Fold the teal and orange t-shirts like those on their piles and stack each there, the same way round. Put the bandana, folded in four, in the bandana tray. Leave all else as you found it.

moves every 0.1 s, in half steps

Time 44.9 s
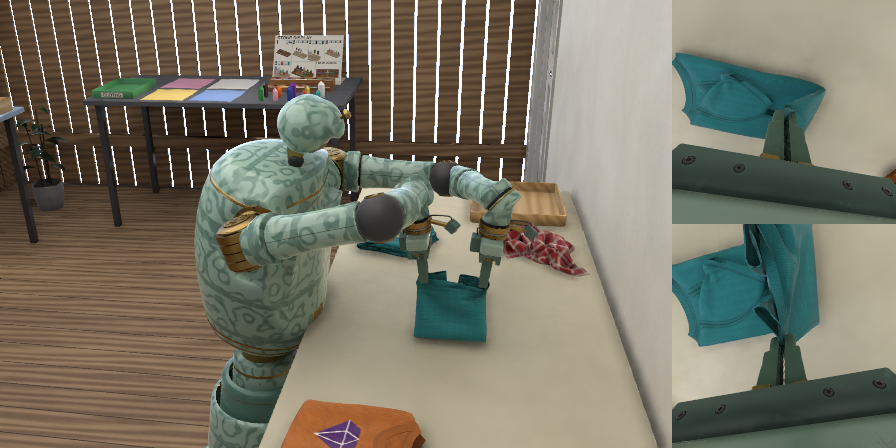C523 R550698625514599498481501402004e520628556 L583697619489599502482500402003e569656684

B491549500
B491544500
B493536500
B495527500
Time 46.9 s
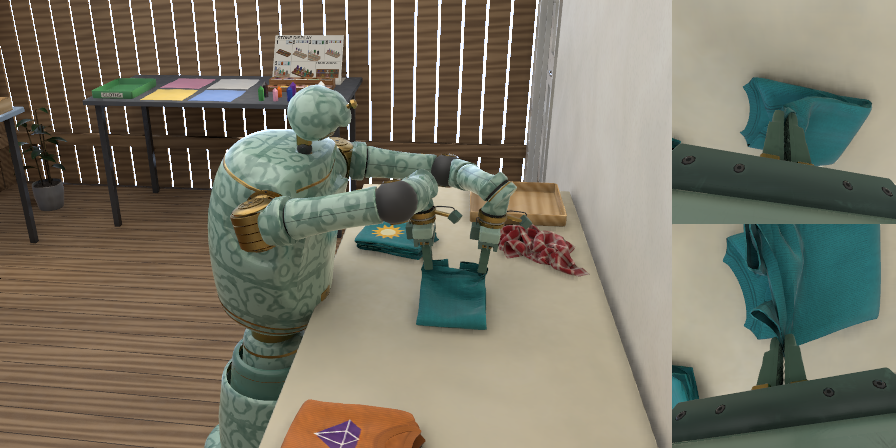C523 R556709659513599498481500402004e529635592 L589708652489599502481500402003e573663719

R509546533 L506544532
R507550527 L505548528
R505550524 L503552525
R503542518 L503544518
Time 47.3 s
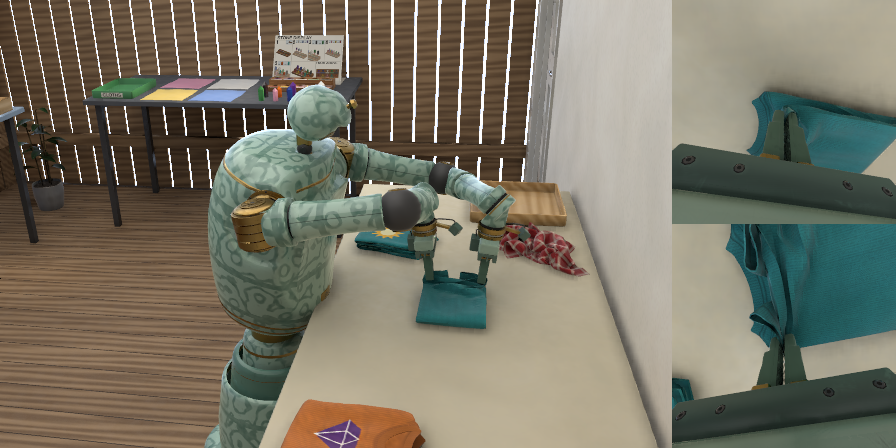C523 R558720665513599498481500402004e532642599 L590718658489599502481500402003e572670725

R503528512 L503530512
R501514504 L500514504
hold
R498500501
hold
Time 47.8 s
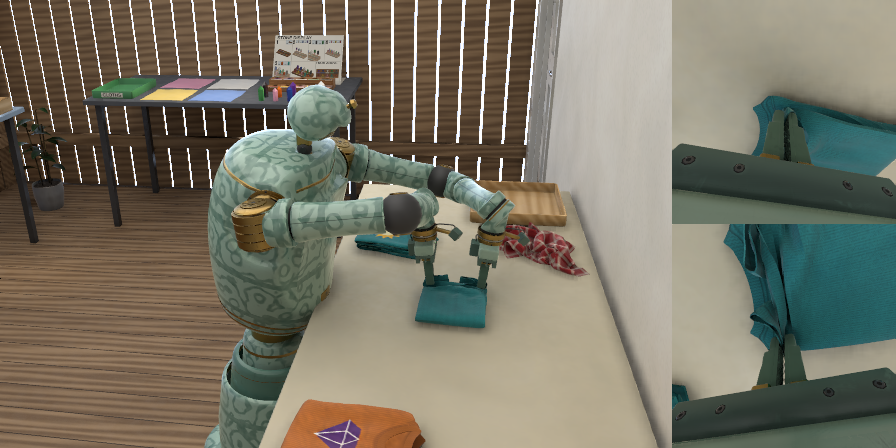C523 R558723666514599498482501402004e533645600 L590721659489599502481500402003e571673726

hold
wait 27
R500498506497500499510 L500498506497500499506
R501498513494500500520 L501498514496500500521
R503500518492500501500 L502500521492500501500
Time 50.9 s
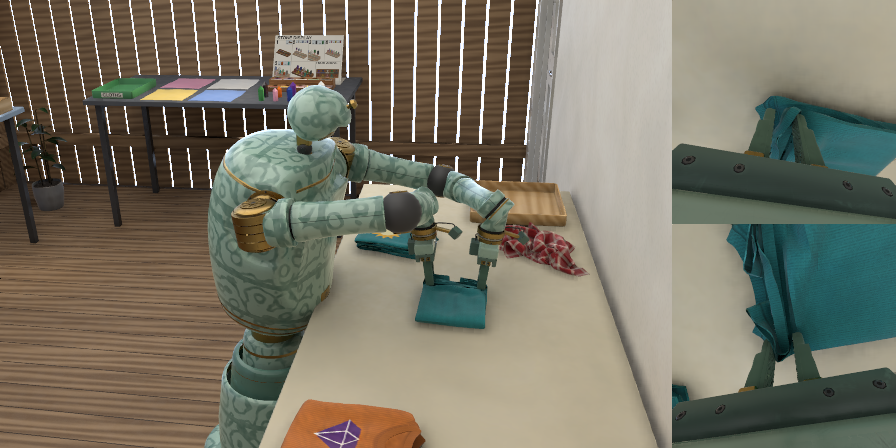C523 R558722667514599496482499402024e533645603 L591721660490599500481498402024e571673728

R504500520490500502516 L502500521490500502516
R504500516490500502500 L502500516490500502500
R503500512489500500508 L501500513489500500507
R500502506491500499500 L499504509492500501500
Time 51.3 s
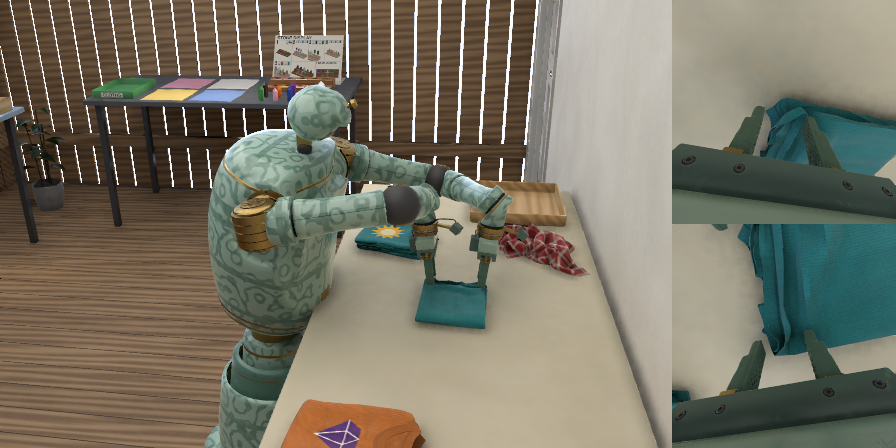C523 R559723670512599489482491402048e533644611 L591721664489599492481490402047e569676735

R500504504494500500500 L500508504494500502500
R498508501 L500510500
R499510498 L497510499
hold
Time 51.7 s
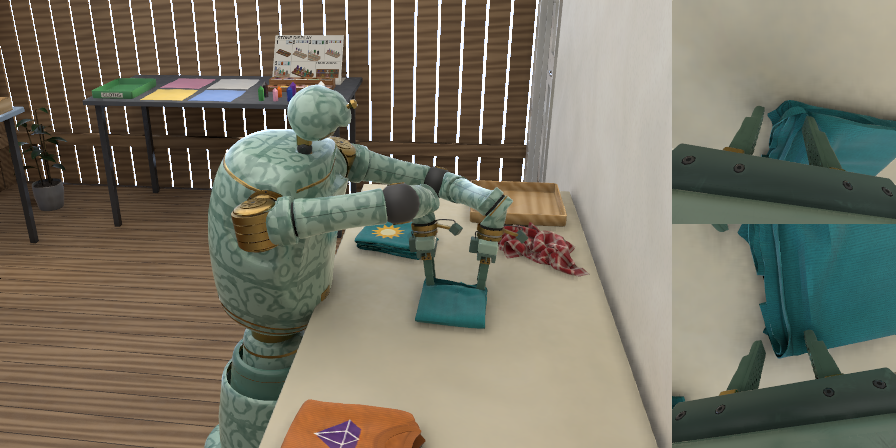C523 R559725671512598486482488402048e533645614 L591724664488599490481488403047e569678736

hold
hold
R498500501
R498504501 L500502500500500500504
R497508499 L499510498
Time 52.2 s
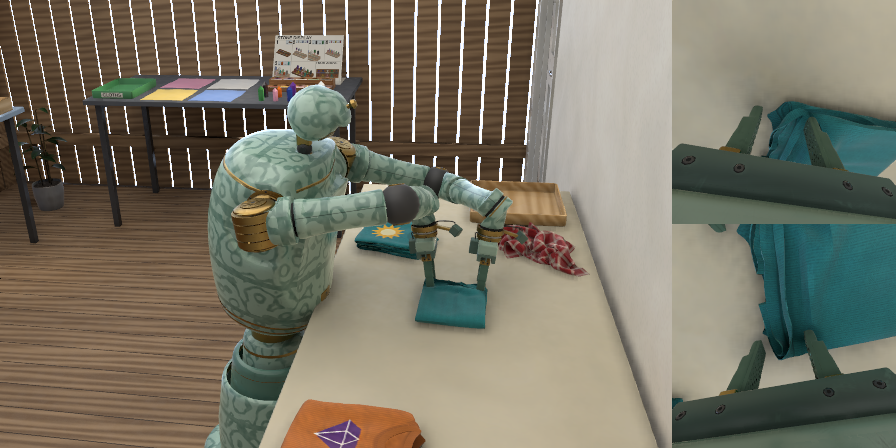C523 R559725671512598486482488402048e533645614 L591724664488599490481488403051e569678736

R499510498 L499512496
R499508498 L499510496
R500506500 L497506499
L498504501
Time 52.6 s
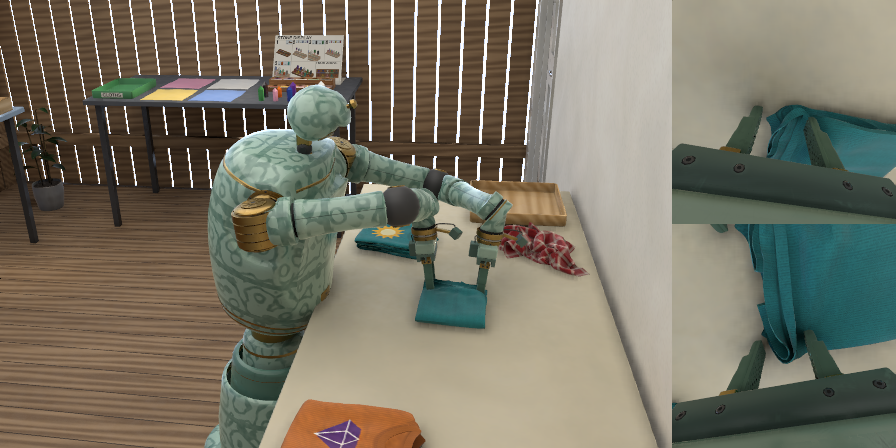C523 R559727671512598486482488402048e533646614 L591726664488599490481488403051e568679735

R500502500 L498504501
hold
R500504500 L498504501500500500500
L498506501
hold
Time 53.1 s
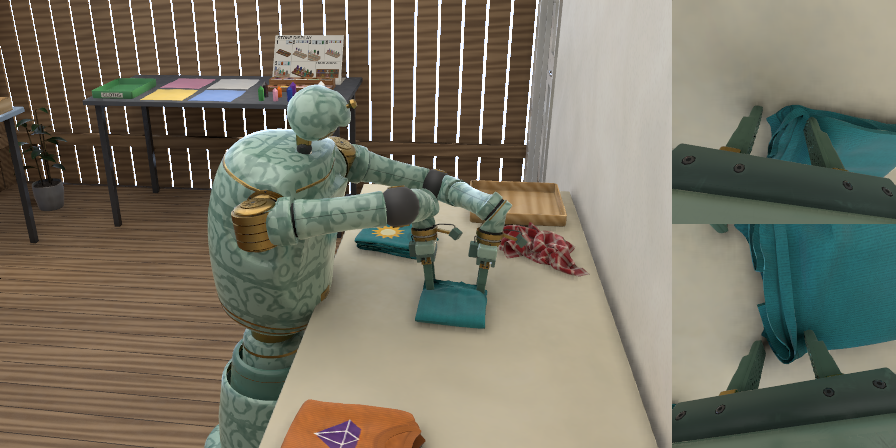C523 R559727671512598485482488402048e533646614 L591726664488599489482487403051e568680736

R502504499
hold
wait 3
R499504498502500499496 L499504498500500500495
R500504496 L499504496
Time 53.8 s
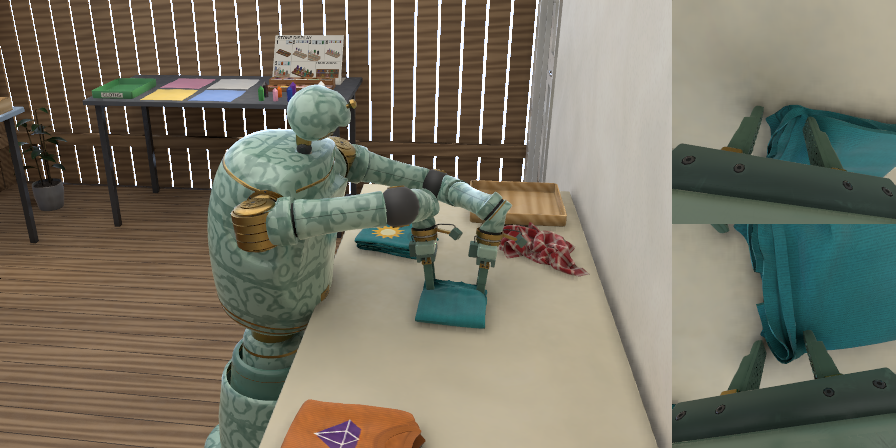C523 R559727670512598486481488402045e533647614 L591726664488599489482487403047e568680736

R500504494501500502495 L498506494502500499493
R500504494 L498504494
R500504494502500499494 L498504494503500501495
R499504492 L499506492
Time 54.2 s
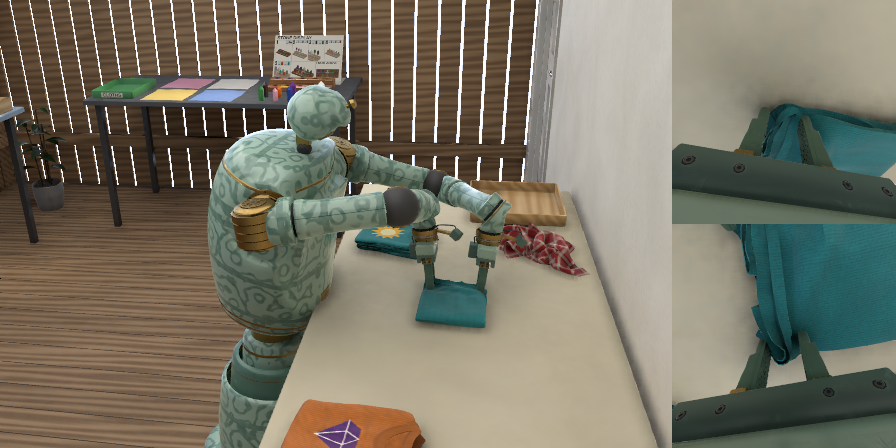C523 R559727669512598486481488402034e533646613 L591726662488599489482487403035e568679735

R499504492500500500494 L500506494500500500494
R499504492500500500500 L498504494
R500506494500500500495 L498506494502500499495
R500504494 L499506492
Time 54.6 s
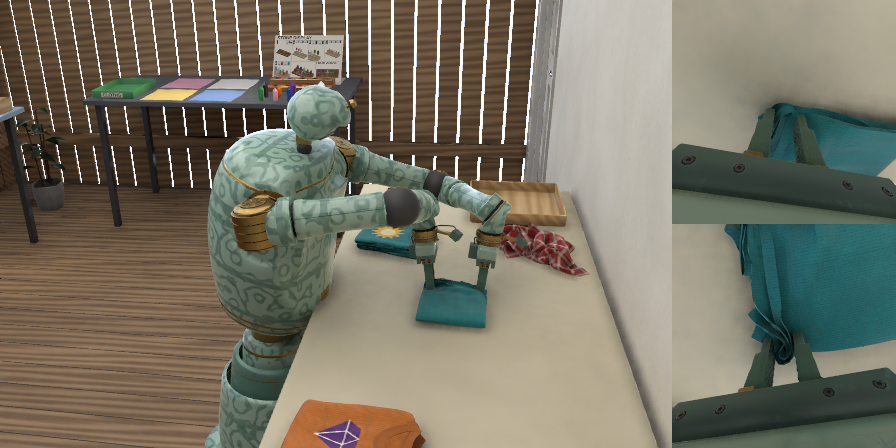C523 R559727668512598485481488403023e533646611 L591726661488599489481487403023e568680733

R500504494502500499495 L500506494502500499494
R501506491 L500506494
R501504491500500500494 L500506494501500502495
R499504492 L500506494
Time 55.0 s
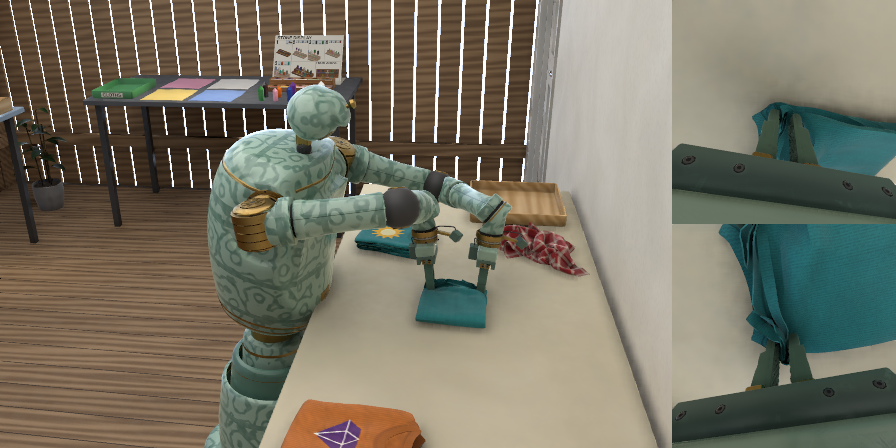C523 R559727666512598486481488402012e533646610 L590726659488599489481487403013e569679732

R500506494500500500494 L499506496500500500493
R499506496500500500494 L499506496502498499493
R499506498
L499506498500500500500
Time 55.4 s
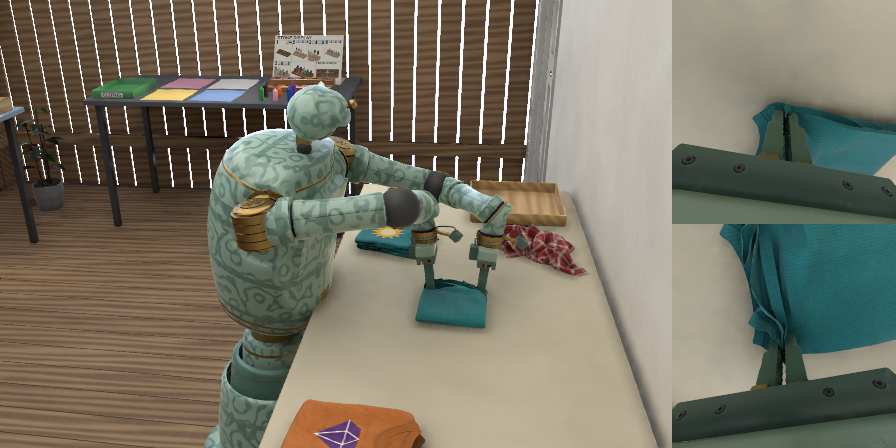C523 R559727666512598486481488402006e533645609 L590726659488599489482487402005e569679731

hold
R499506498500500500490
hold
hold
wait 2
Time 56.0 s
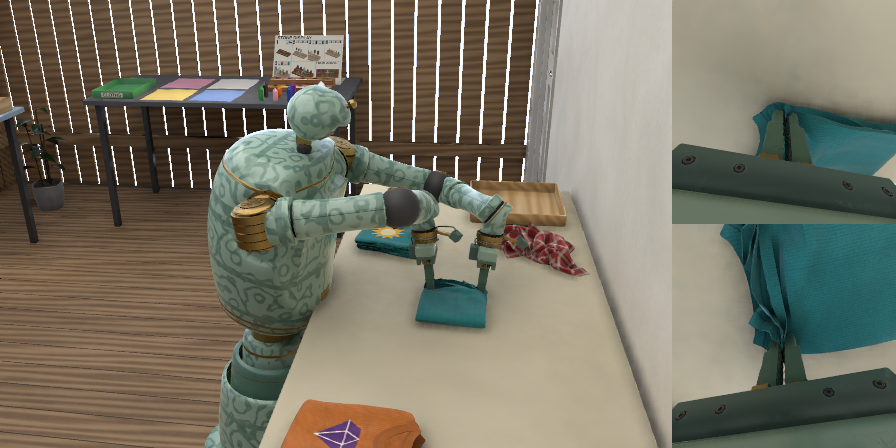C523 R559727666512598486481488403005e533645609 L590726659488599489482487403005e569679731

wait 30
R499508498
hold
R499506498
hold
L497508499
hold
L500506500
hold
hold
hold
hold
R499506498
hold
hold
hold
hold
hold
hold
hold
hold
hold
hold
hold
R499500498501500502510 L497502499500500500503
